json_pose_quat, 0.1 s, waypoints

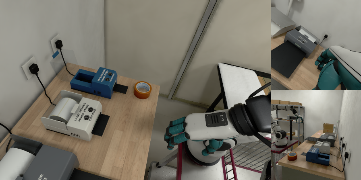R 462 103 1226, 2 1 -100, 100 5 2, 77, tips 15 1 124, 21 91 125, 4 94 125, -12 94 122. Camera 605 314 1620, 5 -67 -74, -97 -22 13
{"arm": {"position": [0.462, 0.103, 1.226], "rotation": [0.003, 0.688, 0.726, 0.009], "gripper": 0.077, "thumb": [0.015, 0.001, 0.124], "index": [0.021, 0.091, 0.125], "middle": [0.004, 0.094, 0.125], "ring": [-0.012, 0.094, 0.122]}}

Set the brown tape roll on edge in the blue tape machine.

{"arm": {"position": [0.487, 0.006, 1.195], "rotation": [0.012, 0.618, 0.785, 0.043], "gripper": 0.040, "thumb": [0.015, 0.020, 0.124], "index": [0.021, 0.071, 0.125], "middle": [0.004, 0.074, 0.125], "ring": [-0.012, 0.074, 0.122]}}
